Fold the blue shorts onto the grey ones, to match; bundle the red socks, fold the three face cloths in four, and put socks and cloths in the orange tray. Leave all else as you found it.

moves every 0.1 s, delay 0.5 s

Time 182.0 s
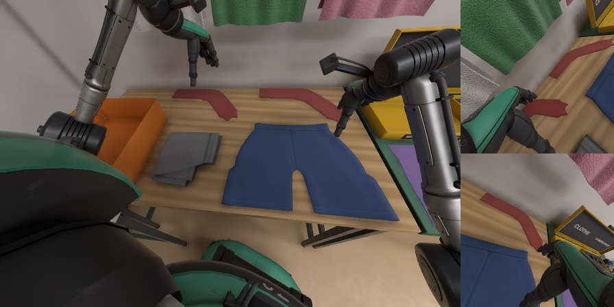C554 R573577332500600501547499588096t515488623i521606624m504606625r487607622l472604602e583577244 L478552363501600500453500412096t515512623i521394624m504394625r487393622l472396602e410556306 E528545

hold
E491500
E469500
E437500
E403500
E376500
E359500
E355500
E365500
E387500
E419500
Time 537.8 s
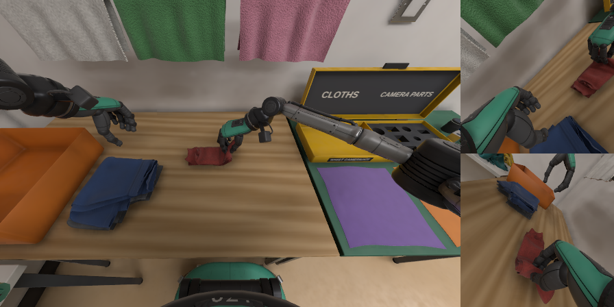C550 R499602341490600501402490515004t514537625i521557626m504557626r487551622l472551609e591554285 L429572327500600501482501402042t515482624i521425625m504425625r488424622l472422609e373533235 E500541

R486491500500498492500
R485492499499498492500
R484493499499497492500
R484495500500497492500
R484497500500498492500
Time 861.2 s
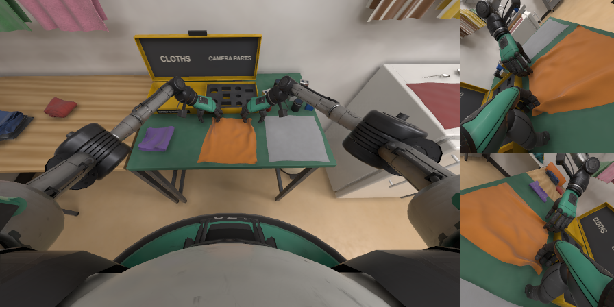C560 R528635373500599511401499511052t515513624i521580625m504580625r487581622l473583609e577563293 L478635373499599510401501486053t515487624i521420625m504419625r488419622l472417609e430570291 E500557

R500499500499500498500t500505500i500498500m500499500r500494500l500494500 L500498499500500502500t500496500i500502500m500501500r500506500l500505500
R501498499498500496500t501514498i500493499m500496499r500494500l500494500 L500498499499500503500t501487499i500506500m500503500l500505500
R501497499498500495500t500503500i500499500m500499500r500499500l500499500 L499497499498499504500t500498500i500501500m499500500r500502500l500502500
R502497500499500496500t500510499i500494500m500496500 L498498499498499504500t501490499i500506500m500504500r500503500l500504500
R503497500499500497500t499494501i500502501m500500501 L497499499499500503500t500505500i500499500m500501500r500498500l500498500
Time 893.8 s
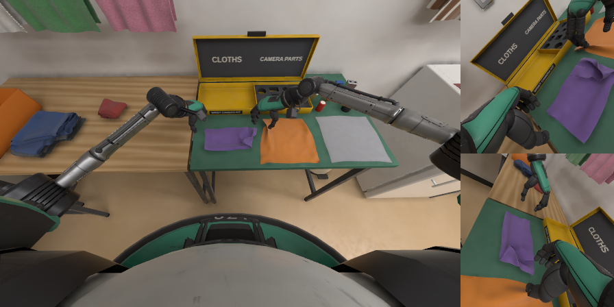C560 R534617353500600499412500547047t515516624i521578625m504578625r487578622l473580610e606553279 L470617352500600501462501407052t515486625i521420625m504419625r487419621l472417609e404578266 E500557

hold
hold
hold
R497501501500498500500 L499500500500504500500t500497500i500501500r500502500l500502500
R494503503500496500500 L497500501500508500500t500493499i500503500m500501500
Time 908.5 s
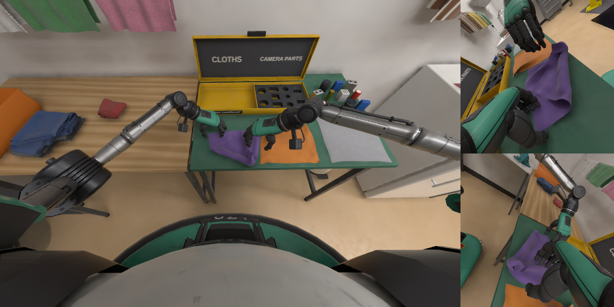C560 R527618327500600500405500531048t515515624i521578625m504578625r487579622l472581609e614552270 L483636351502600500401502487048t515484624i521422625m504421625r487421622l472419609e418577279 E500557

Lm500500501
hold
Lt500498500
hold
hold
Lt500494500i500505500m500505500r500505500l500504500
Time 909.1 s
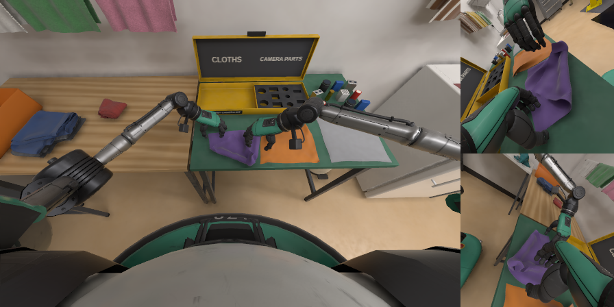C560 R527618327500600500405500531048t515515624i521578625m504578625r487579622l472581609e614552271 L484636352502600500401502487049t515486624i521422625m504422625r487421622l472419609e418577280 E500557

L499504499t500495500
Lr500505500l500504500
L501504500t500494500i500505500m500501500r500505500l500504500
L502505500i500505500r500505500l500504500
L503504500r500505500l500504500
L503504500i500505500m500499500r500505500l500505500
L504504500i500505500r500505500l500505500
L505504500t500492499i500505500r500505500l500505500
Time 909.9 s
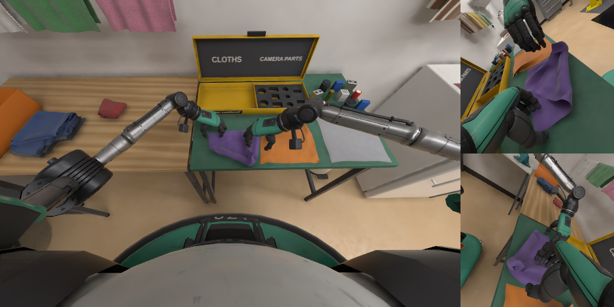C560 R527618327500600500405500531048t515515624i521578625m504578625r487579622l472581609e614552271 L484636352502600500401502487045t515486625i521427625m504424625r487427622l472424609e418577280 E500557

L504504500t500497499i500505500r500505500l500505500
L504504500i500505500r500505500l500506500
L504504500i500505500r500505500l500506500
L504504500i500504500r500505500l500506500
L503504500i500504500r500505500l500506500
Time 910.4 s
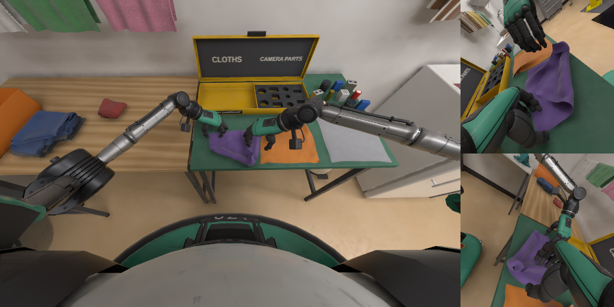C560 R527618327500600500405500531048t515515624i521578625m504578625r487579622l472581609e614552271 L486636352502600500401502487041t515486625i521434625m504424625r487435622l472432609e419577280 E500557

L503504500i500504500r500505500l501506500
L503504500i500504500r500505500l501506500
L504504500i500504500r500505500l500506500
L504504500i500504500r500505500l500506500
L504504500i500503500r500506500l500505500
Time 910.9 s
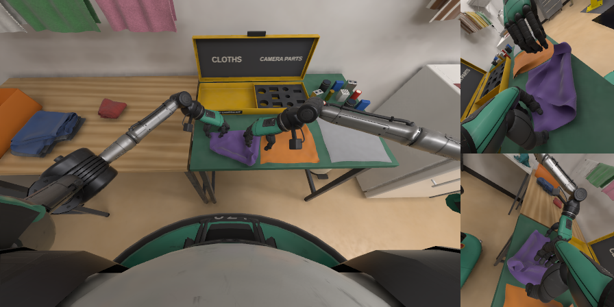C560 R527618327500600500405500531048t515515624i521578625m504578625r487579622l472581609e614552271 L488636352502600500401502487037t514486624i521442625m504425625r487443622l472440610e421577281 E500557

L504504500i500503500
Li500503500
hold
L502504499t501492500m500499501r500496500l500498500
Lt501482498i499503498m500502500r500490500l500490500
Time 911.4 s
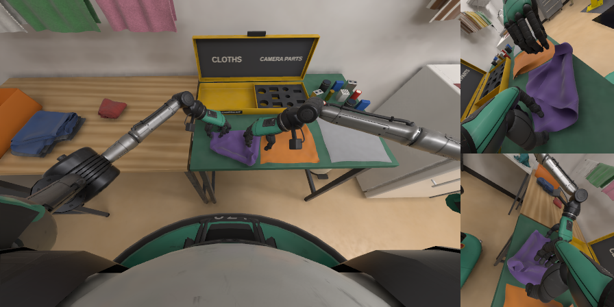C560 R527618327500600500405500531048t515515624i521578625m504578625r487579622l472581609e614552271 L489636353502600500401502487035t514487624i521449625m504425625r487450622l472449610e422578281 E500557

Lt502471495i499509496m500505499
Lt503464491i499513494m500508498r500494500l500493500
Lt503473492i499511495m500508499r501500500l500499500
L499503499500500501500i499512494m500507499r500503500l500503500
Lt503478493i500513494m500505500r500504500l500504500
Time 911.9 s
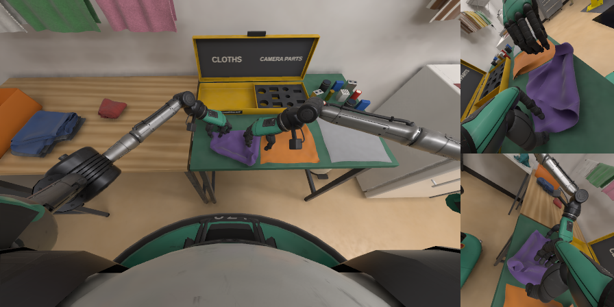C560 R527618327500600500405500531048t515515624i521578625m504578625r487579622l472581609e614552271 L490636353502600500401502487031t515486624i521453624m504426625r487449622l472448610e422578282 E500557

Lt503477492m500505500r500504500l500504499
Lr500504500l500504499
Lt503475491m500504499r500504500l500504500
R501500502500499500500 L499503500m500503499l500503500
R502500507500498500500 L497500500r500503500l500503500
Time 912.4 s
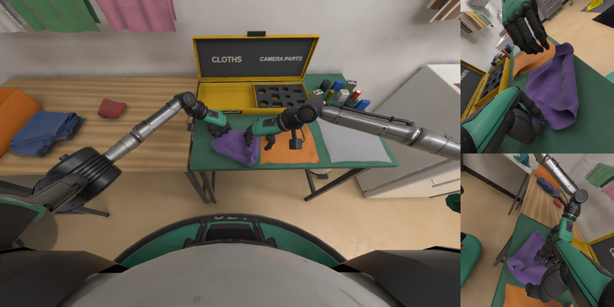C560 R527618327500600500405500531048t515515624i521578625m504578625r487579622l472581609e614552271 L490636353501600501401501487008t515468623i520454624m504436623r487446622l472444610e423578282 E500557

R502500511500497500500 L496498501t503475490m500502500
R502500513500496500500 L495497502t503475490r500502500
R502500514500495500500 L494496502
R501500515500495500500 L493497502m500501500
R500500517500495500500 L492498502
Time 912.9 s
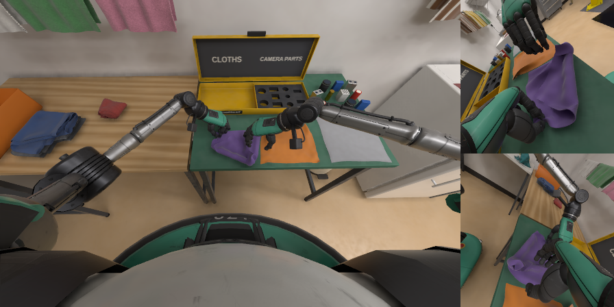C560 R528618329500600500405500530048t515515624i521578625m504578625r487579622l472581609e614552271 L490636353501600500401501487004t515466623i521454624m504441622r487451622l472449609e422577282 E500557

R500500517500494500500 L491499503t504477491m500501500
R499501517500494500500 L491499503500501500500m500501500
R498503517500494501500 L491499504
R497504517500494501500 L490499504m500501500
R496505516500495501500 L490499503
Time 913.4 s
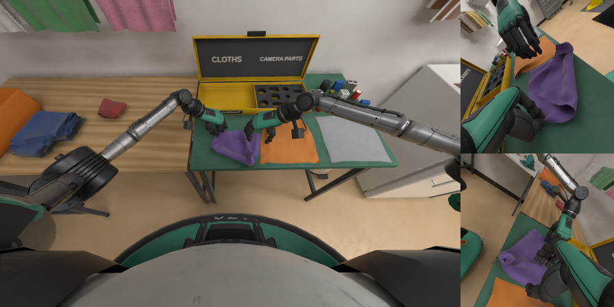C560 R528619336500600500402500521048t515515624i521578625m504578625r487579622l472581609e610554276 L487635353501600500401501487000t512461622i522453625m504443622r487453622l472451609e421577281 E500557

R495506514501495501500 L491499502499501501500t507482492
R495507512501495500500 L492499502
R495506511500496500500e486501510 L493500503m500501500
R495505510500496501500e487500509 L493500502
R496504507 L495500501
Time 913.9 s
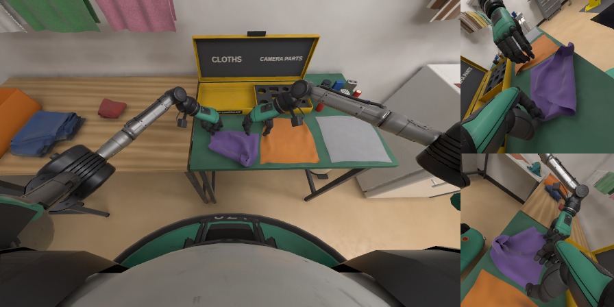C560 R527620345499600499401499511048t515515624i521578625m504578625r487579622l472581609e602556282 L482634355501600500401501488000t511459621i522453625m504443623r487453622l472451609e419576282 E500557

hold
hold
L500499500
hold
hold
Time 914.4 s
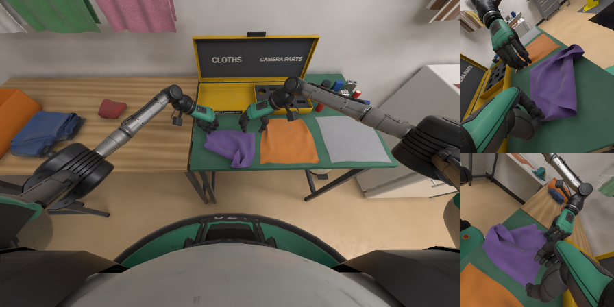C560 R525624351498600500400498503048t515515624i521578625m504578625r487579622l472581609e595558286 L478635356500600499401500489000t511459621i522453625m504444623r487453622l472451609e419575282 E500557

hold
R498509504
R496518507500502500500
R494523508
R495521508501502500500
R497513505
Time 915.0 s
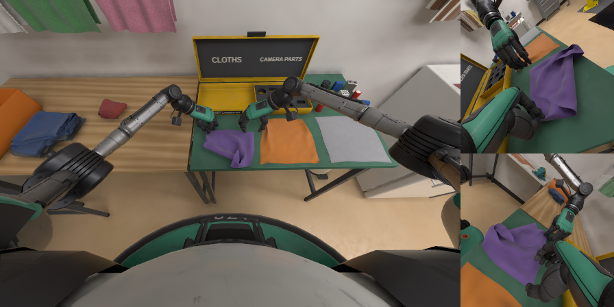C560 R524624351498600500400498503048t515515624i521578625m504578625r487579622l472581609e595558286 L478635357500600499401500489000t511459621i522453625m504444623r487453622l472451609e419575282 E500557

hold
hold
hold
hold
hold
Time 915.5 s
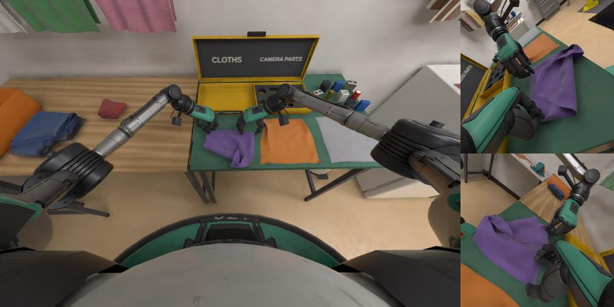C560 R522633355498600500400498506048t515515624i521578625m504578625r487579622l472581609e589562288 L478635357500600499401500489000t511459621i522453625m504444623r487453622l472451609e419575282 E500557

R500501500
R500502500
R500503500
R500504500
R500504500
R500503500
